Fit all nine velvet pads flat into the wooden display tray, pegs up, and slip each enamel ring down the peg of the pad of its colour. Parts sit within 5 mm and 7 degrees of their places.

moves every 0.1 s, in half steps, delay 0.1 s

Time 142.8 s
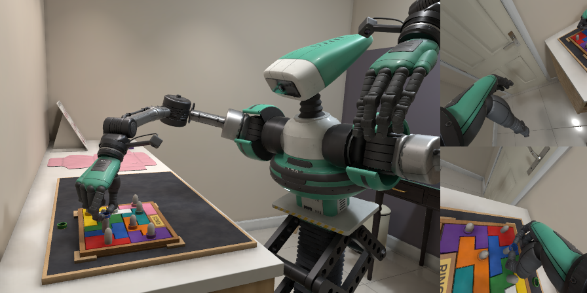C509 R440569424500600500480500402008t518530607i518562609m507545564r490542558l478541552e464513529 L562507373499600500578501563096t515512623i521394624m504394625r487393622l472396602e638522383

R500526500
R500528500
R500526500
R499522502
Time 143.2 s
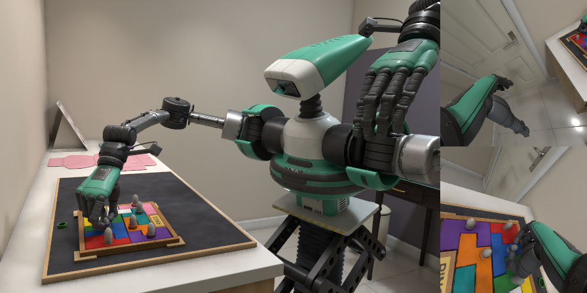C509 R439574424500600500480500402008t518530607i518561609m507545564r490542558l478541552e464515529 L562507373499600500578501563096t515512623i521394624m504394625r487393622l472396602e638522383

R499514502
R500508500
hold
hold
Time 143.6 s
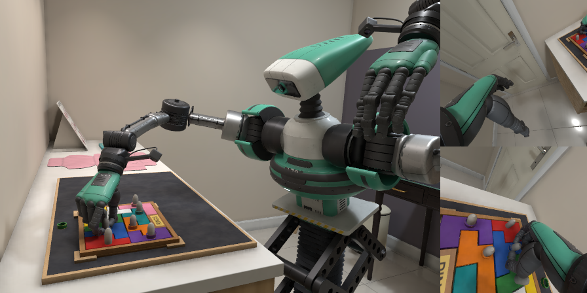C509 R439577424500600500480500402008t518530607i518561609m507545564r490542558l478541552e464517529 L562507373499600500578501563096t515512623i521394624m504394625r487393622l472396602e638522383

hold
R500500500t500501499i501497498
R500502500t500500499i500499500
Rt500499500i500501500
R502498501t500498500i500502500
R500486500t500497500i500503500
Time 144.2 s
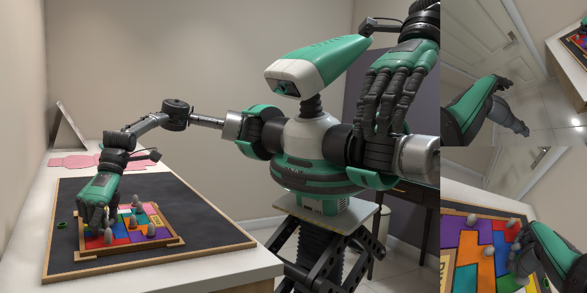C509 R439577424500600500480500402009t518530606i518562609m507545564r490542558l478541552e464517529 L562507373499600500578501563096t515512623i521394624m504394625r487393622l472396602e638522383

R497472501t499497501i499503500
R484452506500498500500t499493500i499508499m500499504r500500502l500499502e504480502
R470444513500496500500t499496500i499506499m500500506r500500504l501498503
R446456522500492500500m500500506r500499503l500499505
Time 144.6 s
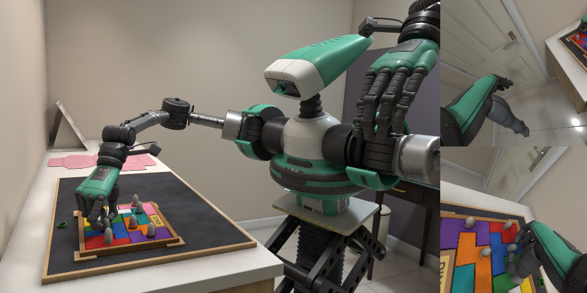C509 R438572425501600500481500402015t518525607i517566608m507545565r490542558l478541553e464515530 L562507372499600500578501563096t515512623i521394624m504394625r487393622l472396602e638522383

R427482531500488500500m500500506
R411500537500484500500r500500502l500500503
R409512538500484500500m500499503r500500502
R419528534500486500500
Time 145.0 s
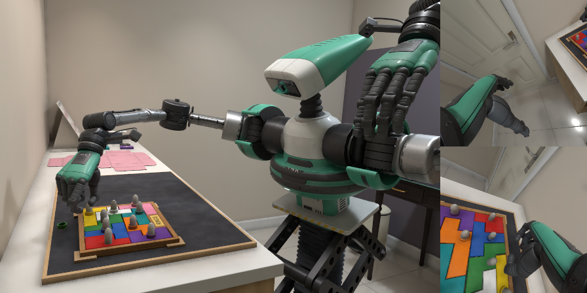C509 R424566431500600500489500401019t517523607i517571608m507544572r490541561l478539558e463518529 L562507373499600500578501563096t515512623i521394624m504394625r487393622l472396602e638522383

R435542528500490500500r500500502l501500501
R456540520499494502500m500500501
R475528511499496502500r500500502
R491512505
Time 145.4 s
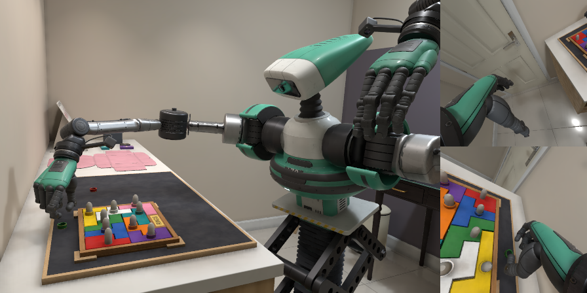C509 R410573436501600499496499400019t517523607i517571608m507543574r490541564l479539559e463525523 L562507372499600500578501563096t515512623i521394624m504394625r487393622l472396602e638522383

Rr500500502
Rr500499501
R500500500
hold
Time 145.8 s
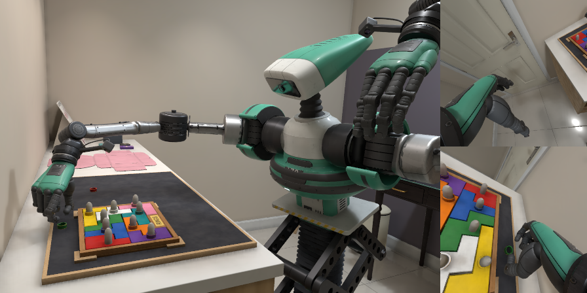C509 R409575437500600499497499400019t517523607i517571608m507544574r491540566l479539559e463526522 L562507373499600500578501563096t515512623i521394624m504394625r487393622l472396602e638522383

R500506500
R500512500
R500520500e500502496
R500524500t500503500i500497500
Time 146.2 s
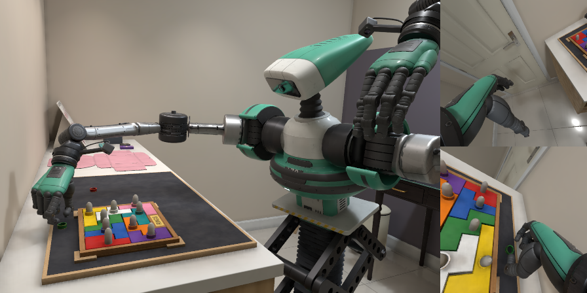C509 R409577437500600499497499400019t517523607i517571608m507544574r491540566l479539559e463527522 L562507373499600500578501563096t515512623i521394624m504394625r487393622l472396602e638522383

R500520500t500505500i500495500
R502516501
R500506500i500495500
Rt500502500i500495500
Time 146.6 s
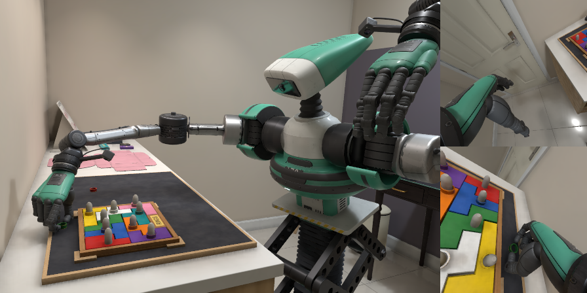C509 R409581437501600499497499400013t517527607i517566608m507544574r491540566l479539559e464528522 L562507373499600500578501563096t515512623i521394624m504394625r487393622l472396602e638521383

Ri500495500
Rt500502500i500495500
Rt500500499i500499500
R500500500t500502498i500498498m500500499r500500499
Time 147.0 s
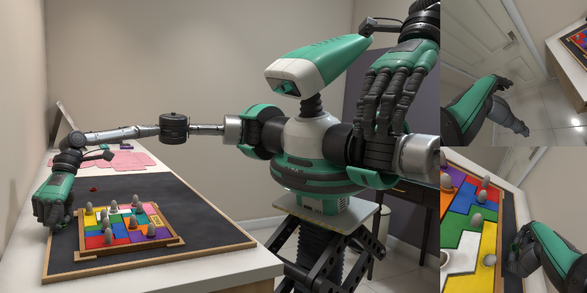C509 R409581437500600499497499400009t517528607i518562608m507544574r491540566l479539559e464528522 L562507373499600500578501563096t515512623i521394624m504394625r487393622l472396602e638521383

R500498500t501503498i501497498m500500497r500500497l500500497
R500486500
R504470500t501503500i501496499m500500497r500500497
R514446502500506500500t500502499m500500497r500500497l500500498
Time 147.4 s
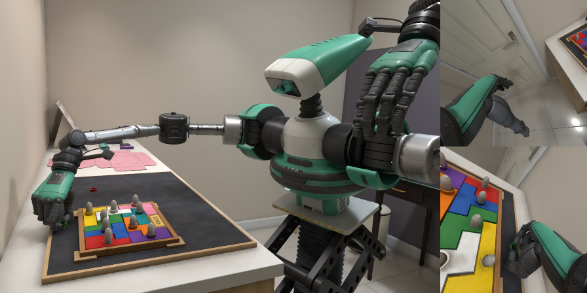C509 R409579437500600499497499400008t518530606i518562608m507544572r491540563l479539557e464527522 L562507373499600500578501563096t515512623i521394624m504394625r487393622l472396602e638521383

R530432502502512501500t499502499m500500497l501501498
R549438502502520501500i500495498m500500497r499500497l501501498e499450556
R566458503500528500500m500500497l500501498
R579482505501532498500
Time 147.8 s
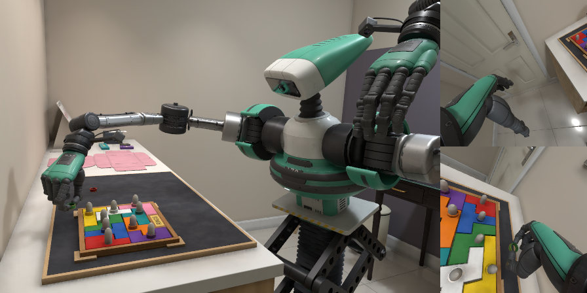C509 R416568437500600500487500401007t518530606i518562608m507544568r490540560l479540554e463520529 L562507373499600500578501563096t515512623i521394624m504394625r487393622l472396602e638522383

R582492504499532497500m500500497r500501498l500501498
R569502502498526499500
R549504502500518500500
R528508501501510498500m500501499r500502499
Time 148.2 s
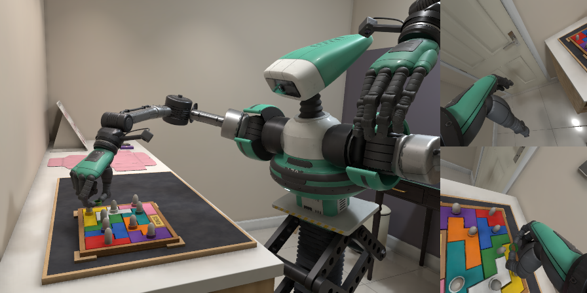C509 R431567438499600499467499406007t518530606i518562608m507544565r490541558l479541552e464513541 L562507373499600500578501563096t515512623i521394624m504394625r487393622l472396602e638522383

R513508501
R504504500501502498500
R500500500
hold
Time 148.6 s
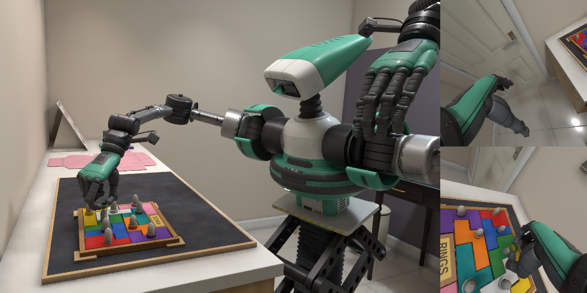C509 R434568438500600500463500407008t518530606i518562608m507545564r490542557l479541552e465513542 L562507373499600500578501563096t515512623i521394624m504394625r487393622l472396602e638522383

hold
R500502500
R501506503e501498503
R501514503e500500500
R502520501e499502497
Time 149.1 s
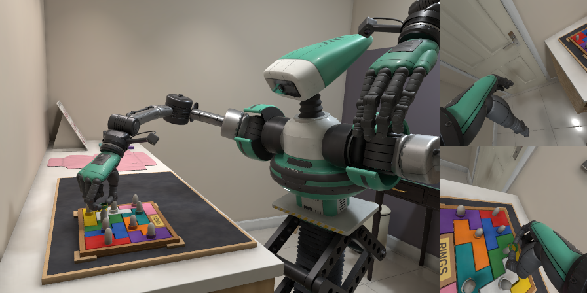C509 R434569438500600500463500407008t518530606i518562608m507545564r490542557l479541552e465512542 L562507373499600500578501563096t515512623i521394624m504394625r487393622l472396602e638522383

R500528500e499504497
R500528500
R500524500
R502522501
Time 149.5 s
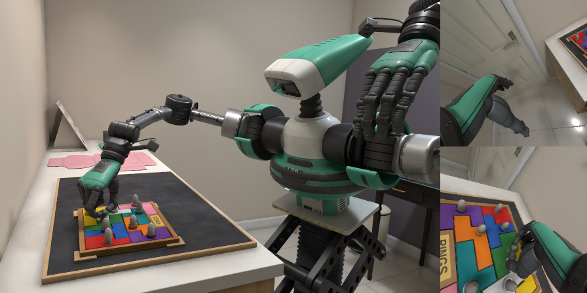C509 R434573438500600500463500407008t518530606i518562608m507545564r490542557l479541552e465513542 L562507373499600500578501563096t515512623i521394624m504394625r487393622l472396602e638522383

R500514500
R500508500
hold
hold
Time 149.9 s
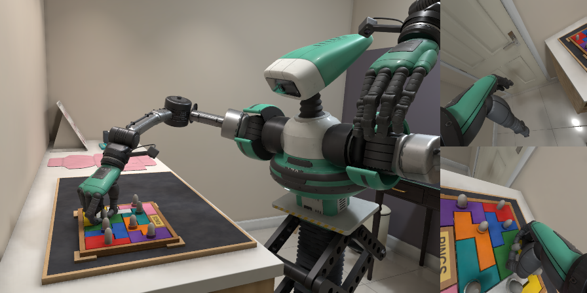C509 R434577438501600500463500407008t518530606i518562608m507545564r490542557l479541552e464514541 L562507373499600500578501563096t515512623i521394624m504394625r487393622l472396602e638522383

hold
hold
R500502500t500501500i501497499
Rt499500500i500499500
Rt500499500i500501500
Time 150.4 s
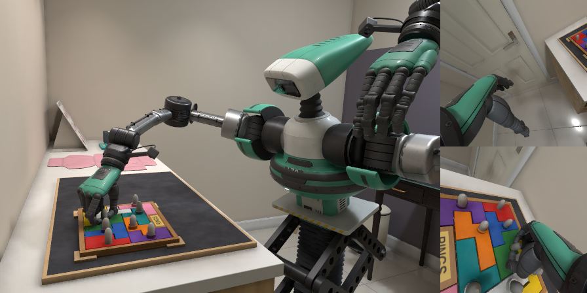C509 R434577438500600500463500407008t518530607i518562608m507545564r490542557l479541552e464514541 L562507373499600500578501563096t515512623i521394624m504394625r487393622l472396602e638522383

R500496500t500498500i500502500
R500484500t500497500i500503500
R499468502t500497500i500503500
R496452509t499494501i499507500m500499504r500498502l500499502
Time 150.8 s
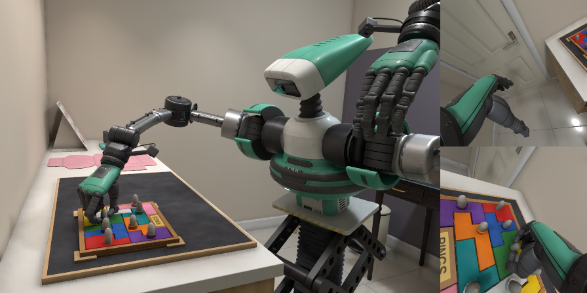C509 R434575438501600500463500407012t518528607i518564608m507545564r490542557l479541552e464514541 L562507372499600500578501563096t515512623i521394624m504394625r487393622l472396602e638522383

R490444522t499496499i499506499m500499507r500499504l500499504
R480458546t499497499m500499507l500499503
R470480568m500500506r500500502e509502554
R459494587r500500502l500500502e513510565
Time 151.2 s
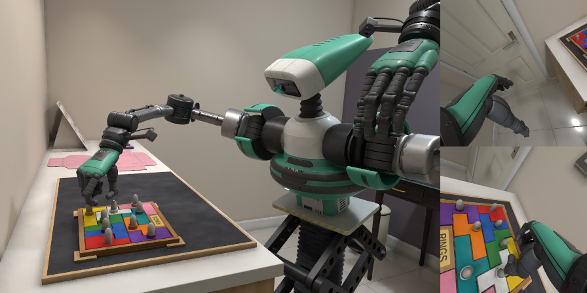C509 R431566445500600500463500407019t517523606i517571608m507543571r490541561l478540555e465513546 L562507372499600500578501563096t515512623i521394624m504394625r487393622l472396602e638521383

R455498596e516518568
R453500601r500500502e518522567
R454500602m499500501r500500502l500500502e522522564
R452498603e522520558
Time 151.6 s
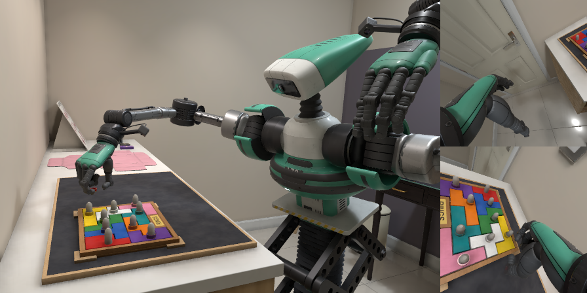C509 R421566465500600499463500407019t517523606i517571607m507544573r490541563l478540557e468516560 L562507373499600500578501563096t515512623i521394624m504394625r487393622l472396602e638522383

R452500603r500500502e523520552
R453500601e522518543
R454500602r500500502l501499501e520516538
R454502602r500499501
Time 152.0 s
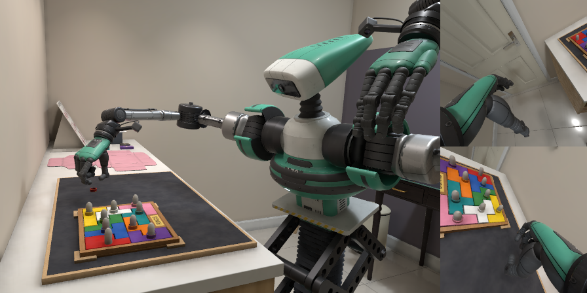C509 R411566486500600499463499407019t517523606i517571607m506544574r490541565l478540559e473520571 L562507373499600500578501563096t515512623i521394624m504394625r487393622l472396602e638522383

R455510600
R458528589
R465542574
R476542548
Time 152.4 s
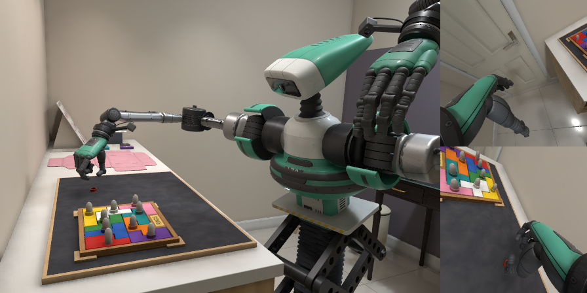C509 R402570506500600499464500407019t517523606i517571607m506544574r490540566l479539559e476524577 L562507373499600500578501563096t515512623i521394624m504394625r487393622l472396602e638521383

R488530527
R497516512
hold
hold
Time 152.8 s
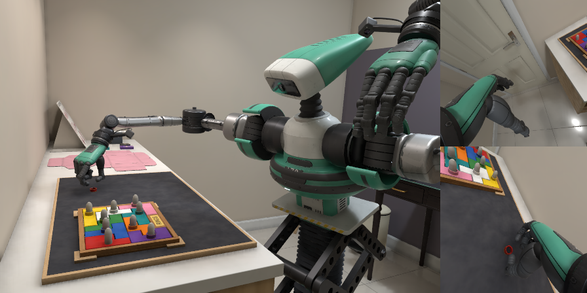C509 R400575511500600499463500407019t517523606i517571607m506544574r490540566l479539559e477525578 L562507373499600500578501563096t515512623i521394624m504394625r487393622l472396602e638521383

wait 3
R501498498
hold
hold
R500498500
hold
R500500500
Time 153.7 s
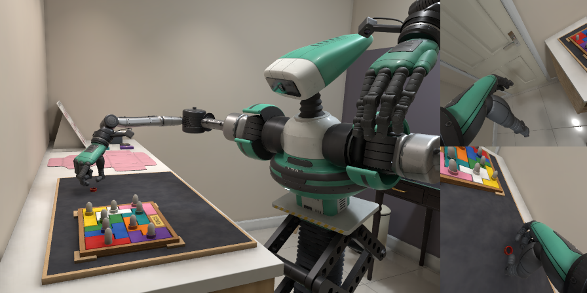C509 R400575511500600500463500407019t517523606i517571607m506544574r490540566l479539559e477525578 L562507373499600500578501563096t515512623i521394624m504394625r487393622l472396602e638521383

R500506500
R500514500
R500520500
R500524500t500502500i500497500
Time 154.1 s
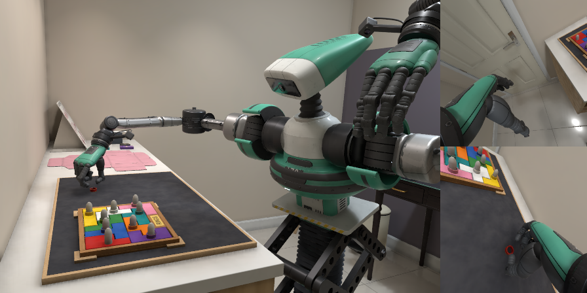C509 R400577511500600500463500407019t517523606i517571607m506544574r490540566l479539559e477525578 L562507373499600500578501563096t515512623i521394624m504394625r487393622l472396602e638521383

R500522500t501505500i501495500
R502516501
Ri501495500
Ri500495500
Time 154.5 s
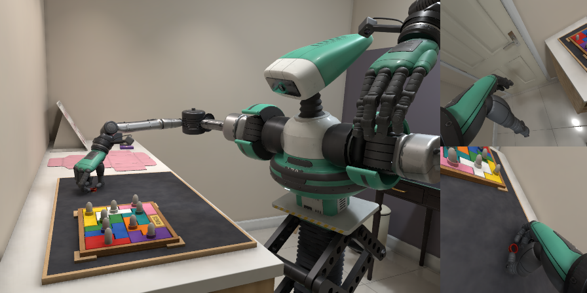C509 R400581511500600500463500407013t517527606i518567608m506544574r490540566l479539559e477526577 L562507373499600500578501563096t515512623i521394624m504394625r487393622l472396602e638521383

R500500500t500501500i500495500
Rt500502500i500495500
Rt500503500i501495500
Rt500501500i500499499
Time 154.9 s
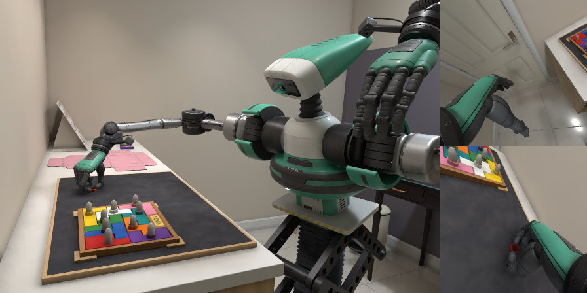C509 R400581511500600500463500407009t517528606i518562608m506543574r490540566l479539559e477526577 L562507373499600500578501563096t515512623i521394624m504394625r487393622l472396602e638521383

R500496500t500502499i500497498m500500498r500501498l500500498
R504486491m501500497r500500497
R510470478t500504499i501496499l501500497
R520448456m500500497r500500497
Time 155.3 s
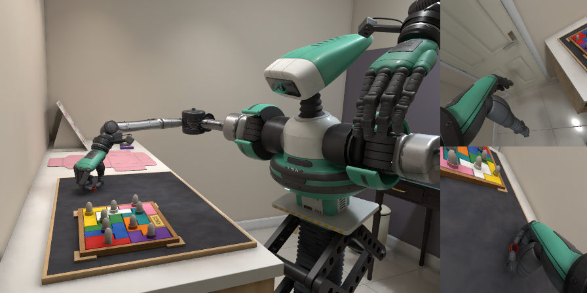C509 R400579509500600500463500407008t518530606i518562608m506544572r490540564l479539558e477526577 L562507373499600500578501563096t515512623i521394624m504394625r487393622l472396602e638521383

R527432440i501495498m500500497r500500497l501501498
R535438421m500500497l500500498e489476486
R539456412m500500497r500500497l500500498e488476477
R542476405m500500497l500500498e484480473
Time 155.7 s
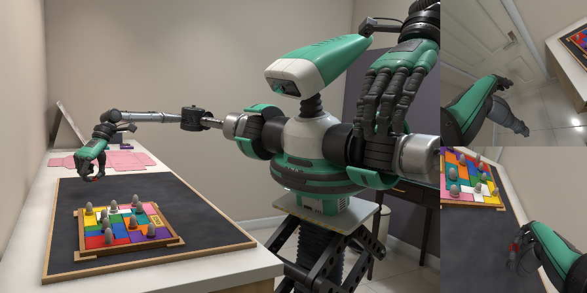C509 R406568496500600500463500407008t518530607i518562608m507544568r491540561l479540555e476523575 L562507373499600500578501563096t515512623i521394624m504394625r487393622l472396602e638521383

R546492402m500500497l500501498e482484468
R547500400m500501498r499501499e480484461
R547500400e480482456
R547500400e479480449
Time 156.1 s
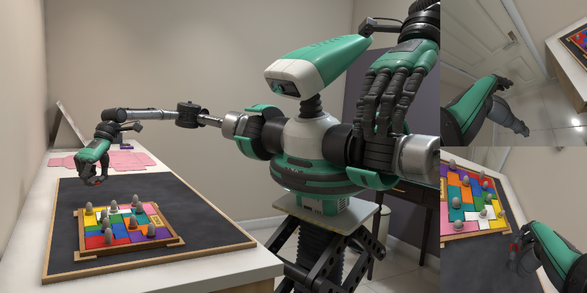C509 R416566476500600500463500407008t518530607i518562608m506544565r490541559l479540553e472519568 L562507373499600500578501563096t515512623i521394624m504394625r487393622l472396602e638522383

R546500402m500500499r500501499l500501499e479478445
R545500400e481478439
R545498400e484478434
R544498401e485478430
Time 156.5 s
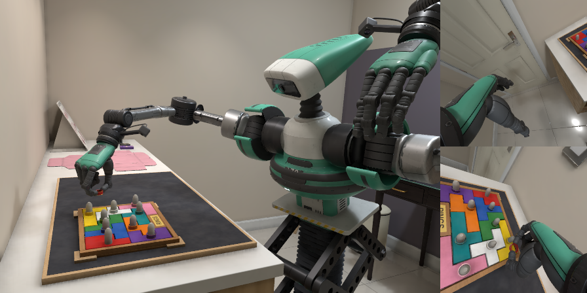C509 R425566455501600500463500407008t518530607i518562608m506544564r490542558l478541552e467515556 L562507373499600500578501563096t515512623i521394624m504394625r487393622l472396602e638522383

R546498402
R546498402
R546500402
R546500402e502488418
